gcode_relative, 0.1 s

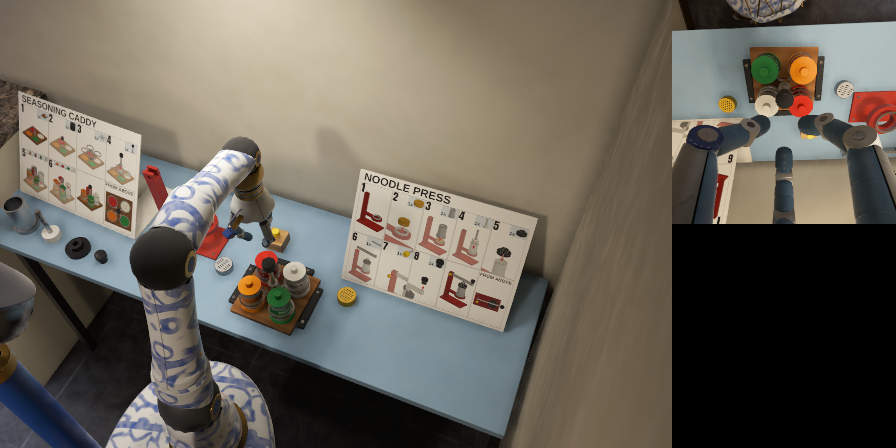R 459 -44 1036, 0 0 -100, 74 67 0, 31, tips 0 -24 147, 21 12 146, -20 12 147. Base. Camera -375 -389 2195, 60 12 -79, 14 -99 -5

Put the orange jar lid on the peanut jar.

M2
